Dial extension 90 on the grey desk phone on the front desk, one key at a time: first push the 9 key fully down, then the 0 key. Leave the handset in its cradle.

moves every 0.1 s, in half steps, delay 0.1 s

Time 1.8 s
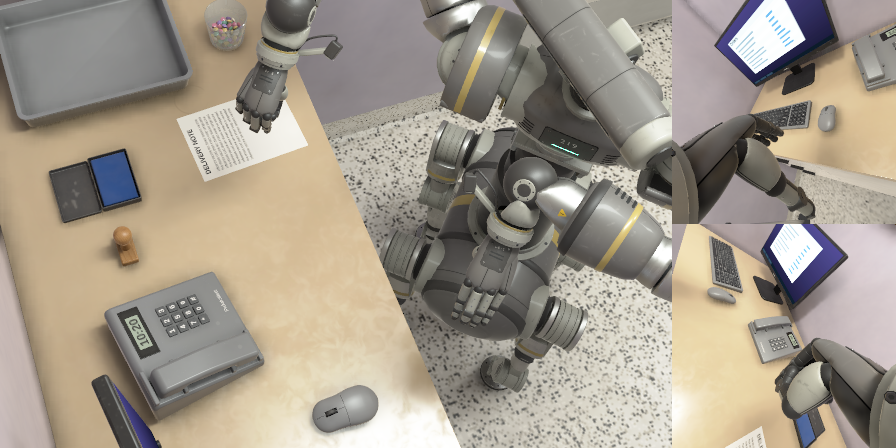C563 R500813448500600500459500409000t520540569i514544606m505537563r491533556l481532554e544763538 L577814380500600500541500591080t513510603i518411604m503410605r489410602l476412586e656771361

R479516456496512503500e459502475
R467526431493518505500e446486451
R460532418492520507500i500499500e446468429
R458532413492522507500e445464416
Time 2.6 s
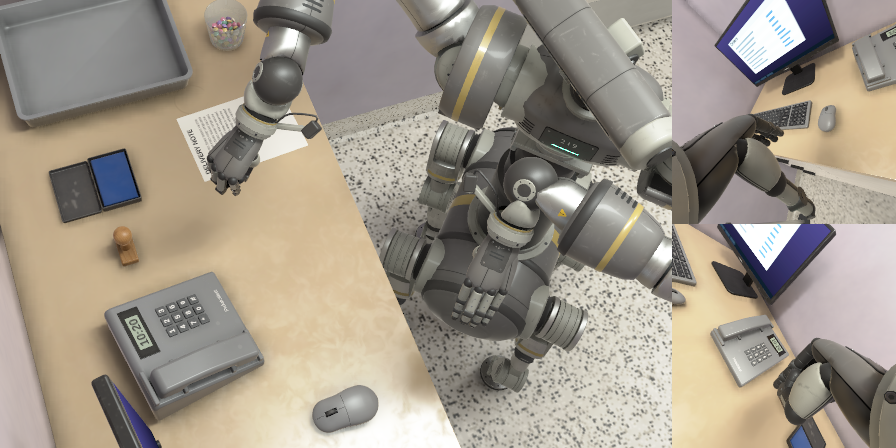C563 R487824421492599493439490421000t517537567i515540605m505536562r491533556l481532550e524758514 L577814380500600500541500591080t513510603i518411604m503410605r489410602l476412586e656771361

R455548418491524509500
R457552423491522509500e438566427
R460556432492522507500e454550426
R465556443492518507500e468534429
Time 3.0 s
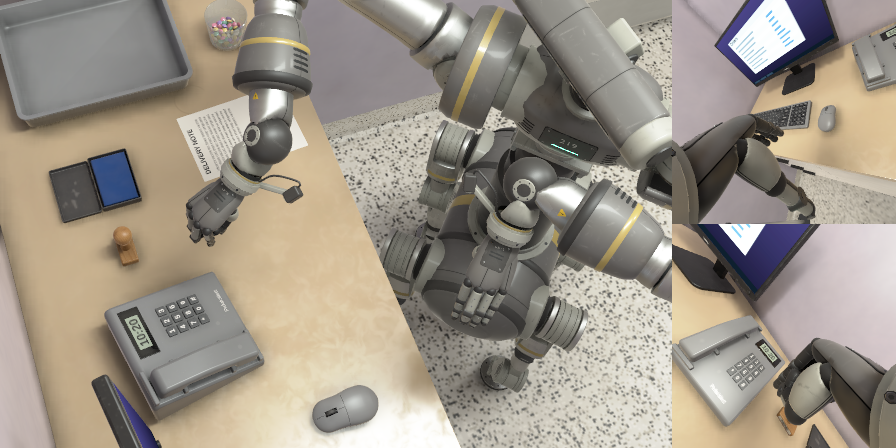C563 R477834403485598489428482433000t517537567i515540605m505536562r491533556l481532550e509770499 L577814380500600500541500591080t513510603i518411604m503410605r489410602l476412586e656771361

R473556460495512506500
R480546477496506503500
R489530490
R495516496
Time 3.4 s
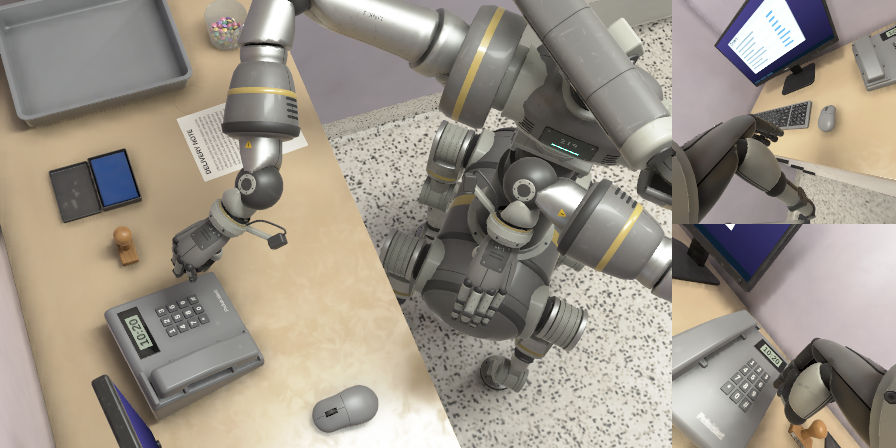C563 R471845394481597487422477442000t517537567i515540605m505536562r491533556l481532550e504776486 L577814380500600500541500591080t513510603i518411604m503410605r489410602l476412586e656771361

hold
hold
hold
R491528496
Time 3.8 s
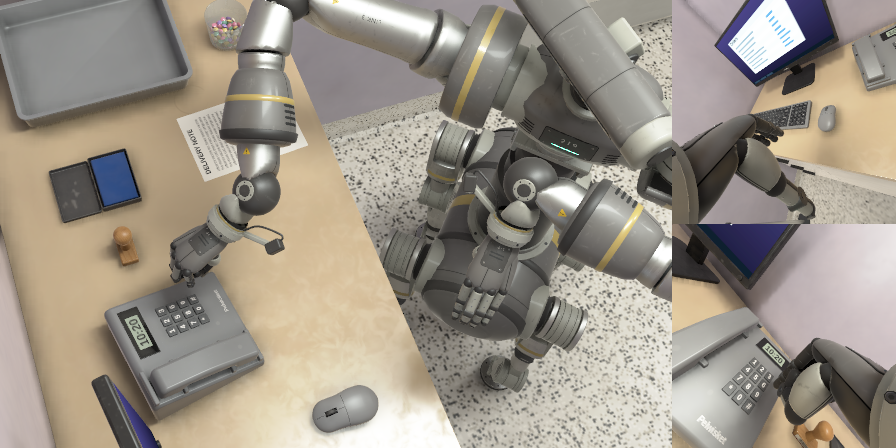C563 R471847393481597487422477442000t517537567i515540605m505536562r491533556l481532550e504777485 L577814380500600500541500591080t513510603i518411604m503410605r489410602l476412586e656771361

R482556491
R480564490
R485554490
R490540493
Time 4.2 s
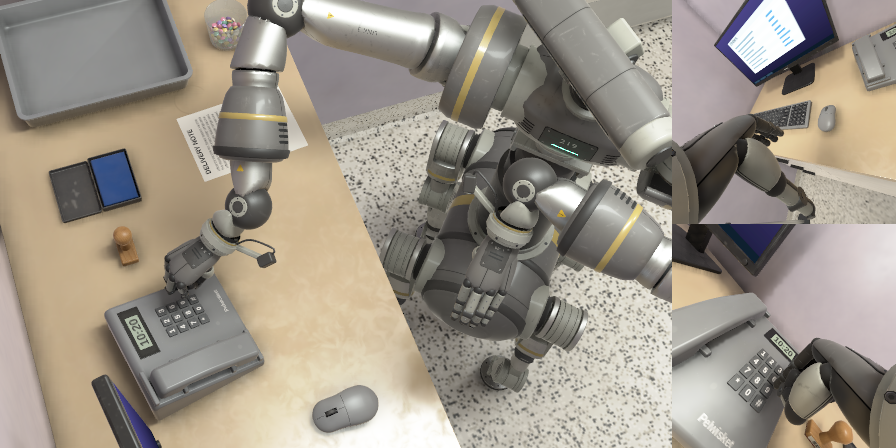C563 R467858391481597487422477442000t517537567i515540605m505536562r491533556l481532550e502781480 L577814380500600500541500591080t513510603i518411604m503410605r489410602l476412586e656771361

R493528496
R495520497
R496518498
R498520499
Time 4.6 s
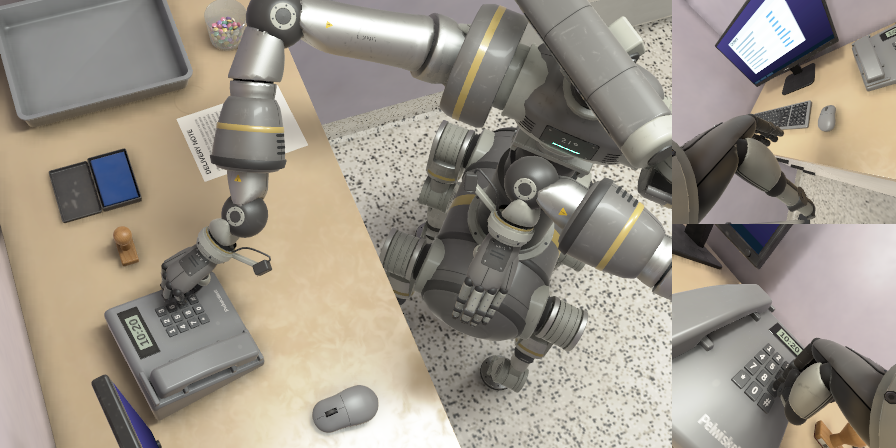C563 R466862390480597486422476442000t517537567i515538604m505536562r491533556l481532550e502783477 L578814380500600500541500591080t513510603i518411604m503410605r489410602l476412586e657771361

hold
hold
Ri499504501
R502516501
R507498504
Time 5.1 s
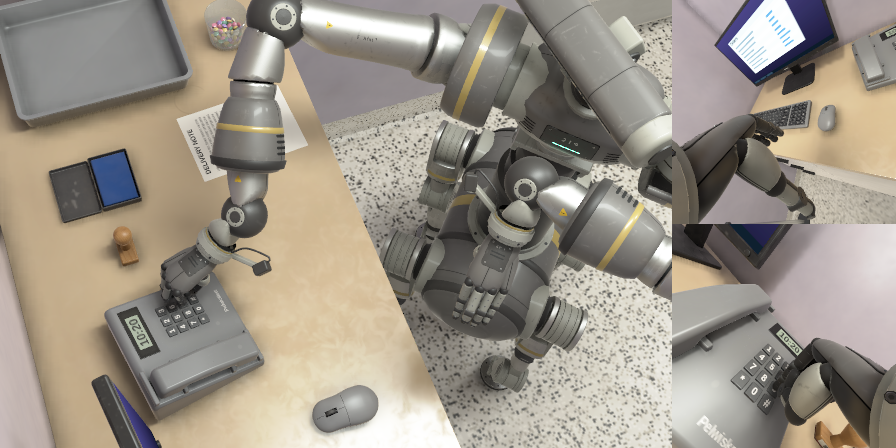C563 R466862390480597486422476442000t517537567i515537603m505536562r491533556l481532550e502784477 L578814380500600500541500591080t513510603i518411604m503410605r489410602l476412586e656771361

R513478504i499503501
R521472502i499503501
R532478498
R529502494i500502501
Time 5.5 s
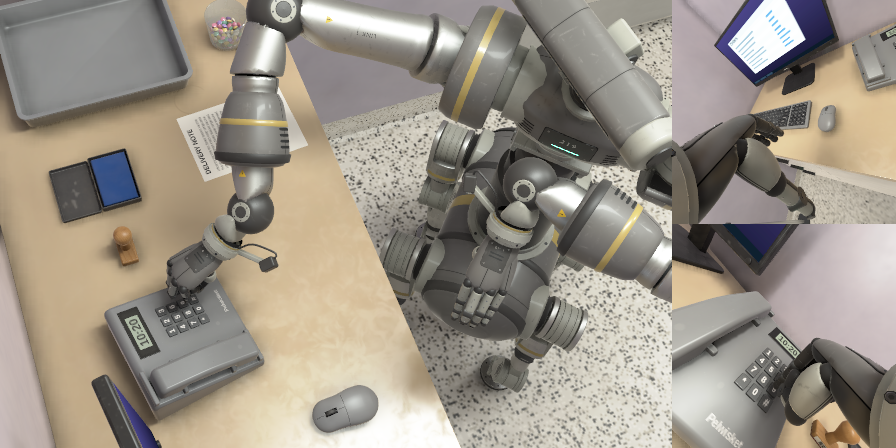C563 R470858391481597487422476442000t517537567i515539604m505536562r491533556l481532550e502782479 L577814380500600500541500591080t513510603i518411604m503410605r489410602l476412586e656771361

R520520490i500501500
R512528490
R501524494
R497520496i500499500
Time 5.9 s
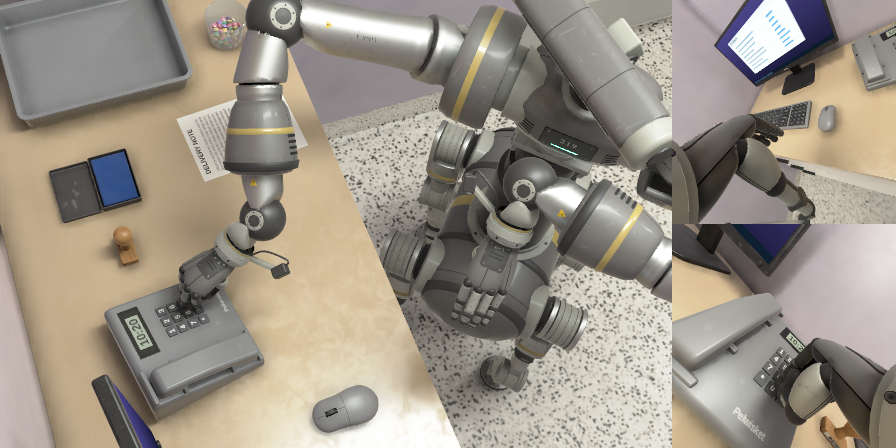C563 R473862389481597487422477442000t517537567i515540604m505536562r491533556l481532550e502782476 L577814380500600500541500591080t513510603i518411604m503410605r489410602l476412586e656771361

R496518498i500498500
Ri500499500
Ri500502501
hold
Ri499503501
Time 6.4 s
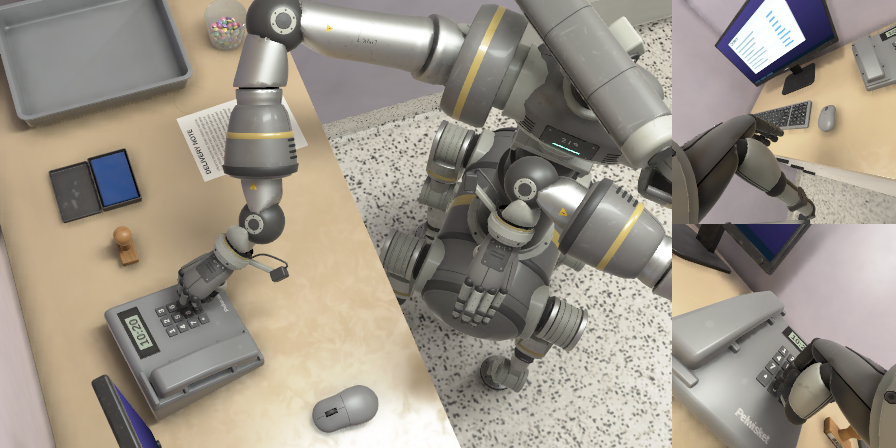C563 R473863389480597486422476442000t517537567i515538604m505536562r491533556l481532550e502783475 L578814380500600500541500591080t513510603i518411604m503410605r489410602l476412586e656771361

R499510502i499504501
R505492504
R512468508e505480518
R520436514i499504501e510468534 Le500500500
R528416520i500501500
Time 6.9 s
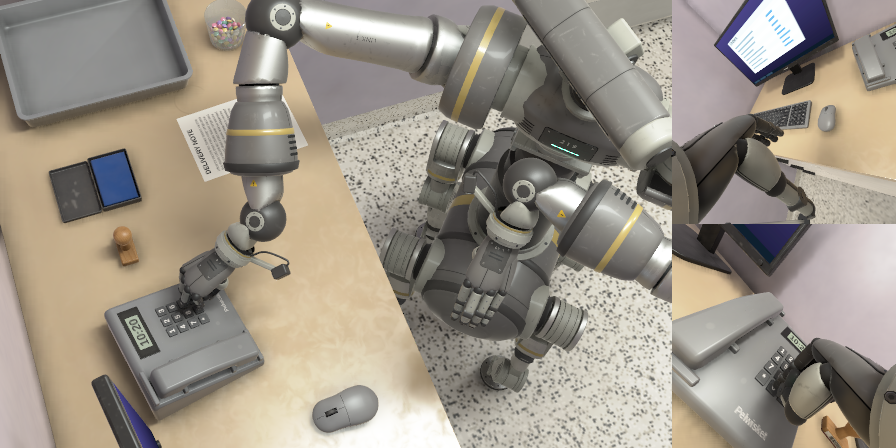C563 R474861389481597487422477442000t517537567i515539604m505536562r491533556l481532550e502782477 L577814380500600500541500591080t513510603i518411604m503410605r489410602l476412586e656771361

R534414526
R537422529
R534436526i500501500
R529452523
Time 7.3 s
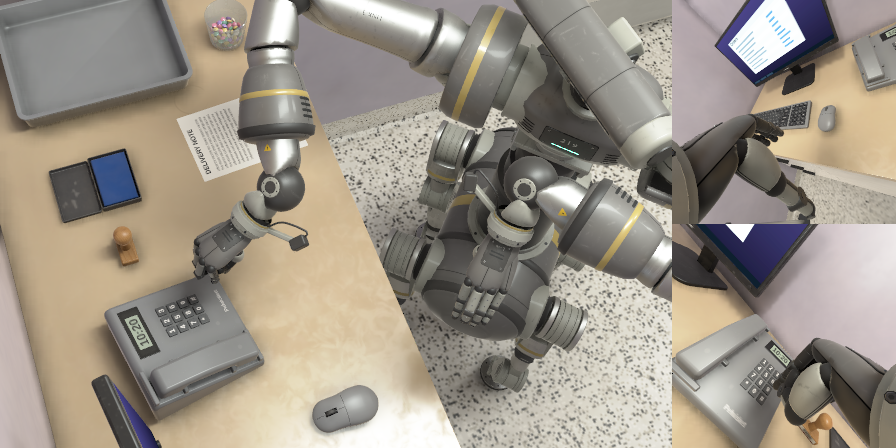C563 R481843395481597486422476442000t517537567i515538604m505536562r491533556l481532550e505777489 L577814380500600500541500591080t513510603i518411604m503410605r489410602l476412586e656771361

R516474512i500501500
R505492504i499503501
hold
Ri500501501
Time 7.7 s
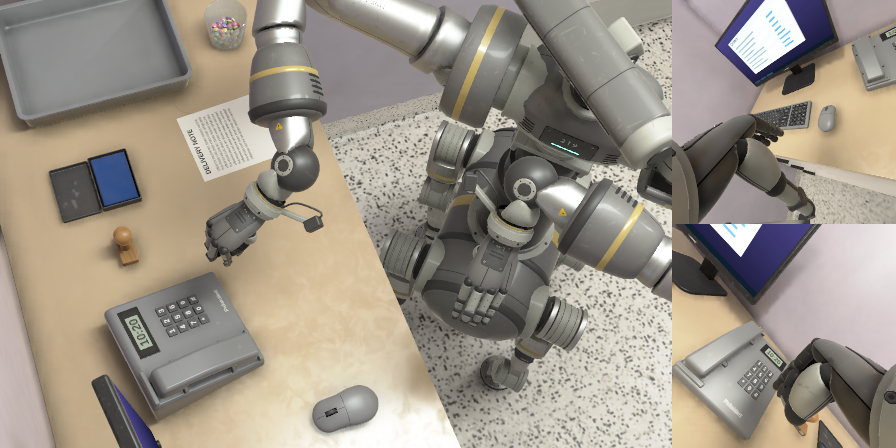C563 R485836398480597487422476442000t517537567i515538604m505536562r491533556l481532550e506776494 L577814380500600500541500591080t513510603i518411604m503410605r489410602l476412586e656771361

Ri500501500
Rt500500507i499508502m500500504r500500501
Rt499493524i499524504m500501517r500499511l500499505
Rt497472535i500536503m498524537r499511534l500500522
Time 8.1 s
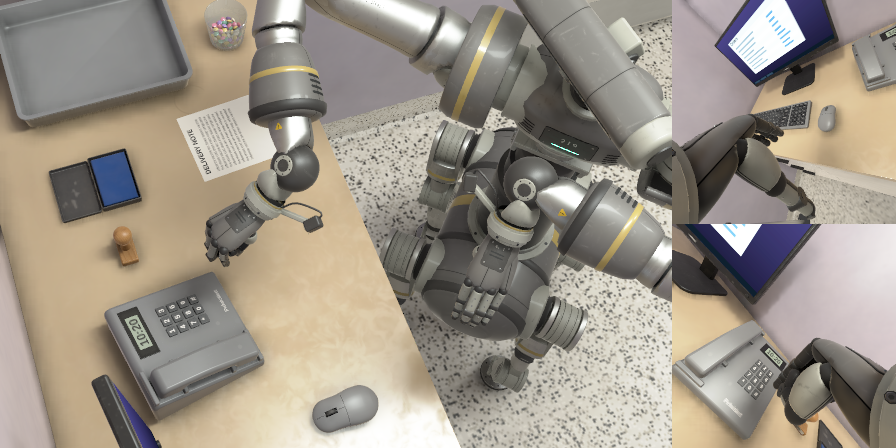C563 R485836398481597487422477442000t517537569i514541605m505536563r491533556l481532550e506776494 L577814380500600500541500591080t513510603i518411604m503410605r489410602l476412586e656771361

Rt496457528i502539498m498546537r498537544l497521538
Rt497462512i504527496m499544522r498551532l494546532
Rt498477500m501528506r499543511l495549513
Rm500514500r500522500l498534496
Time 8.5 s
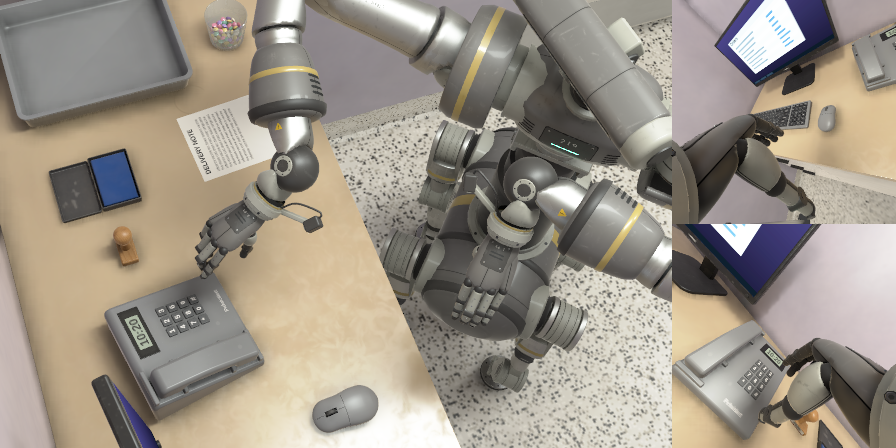C563 R485836398481597487422477442069t513498605i516585606m503575606r490566603l478553590e506776494 L577814380500600500541500591080t513510603i518411604m503410605r489410602l476412586e656771361

Rr500510498l500515494
Rm500504499l501507497
hold
Rr500501500
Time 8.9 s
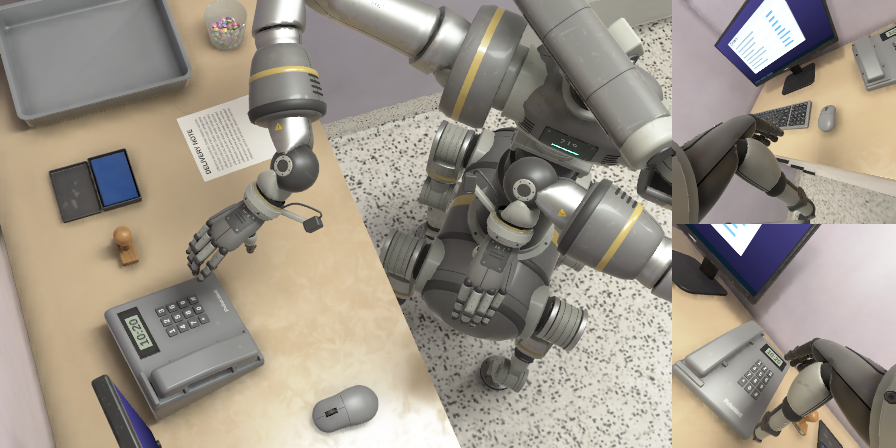C563 R485836398481597487422477442081t513490603i518589604m503589606r489589602l476587586e506776494 L577814380500600500541500591080t513510603i518411604m503410605r489410602l476412586e656771361

hold
hold
hold
hold
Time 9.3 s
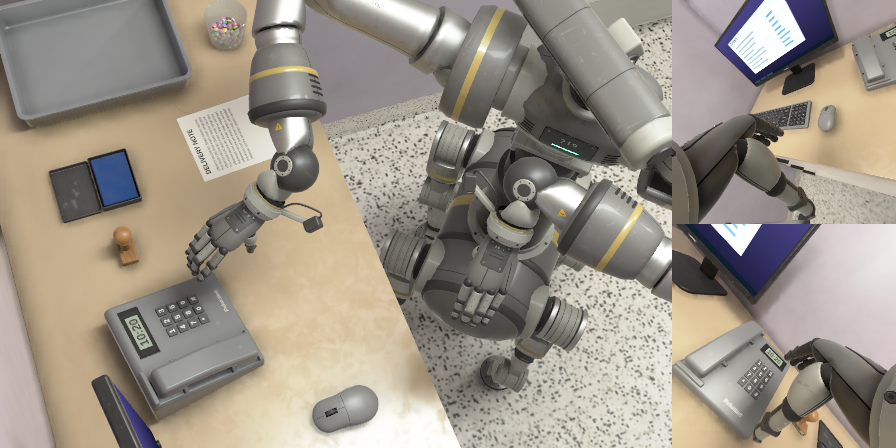C563 R485836398481597487422477442081t512490603i518589604m503590605r489590602l477588586e506776494 L577814380500600500541500591080t513510603i518411604m503410605r489410602l476412586e656771361

hold
hold
hold
hold
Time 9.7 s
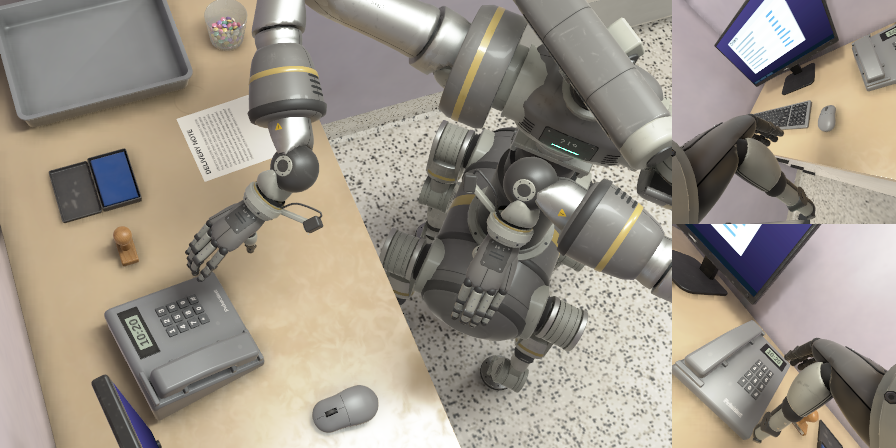C563 R485836398481597487422477442081t512490603i518589604m503590605r489590602l477588586e506776494 L577814380500600500541500591080t513510603i518411604m503410605r489410602l476412586e656771361

done
